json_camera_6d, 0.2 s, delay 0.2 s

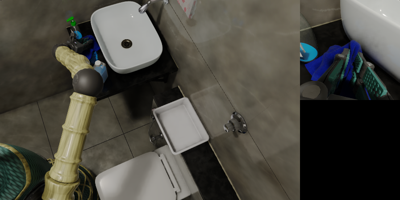R -379 -350 1518, 45 -40 80, 82 55 -19, 14. Camera 2108, 6 -40 -92
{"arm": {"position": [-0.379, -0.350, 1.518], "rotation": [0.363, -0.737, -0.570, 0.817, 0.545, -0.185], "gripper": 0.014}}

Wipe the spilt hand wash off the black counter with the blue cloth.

{"arm": {"position": [-0.373, -0.339, 1.517], "rotation": [0.372, -0.733, -0.570, 0.806, 0.560, -0.194], "gripper": 0.008}}
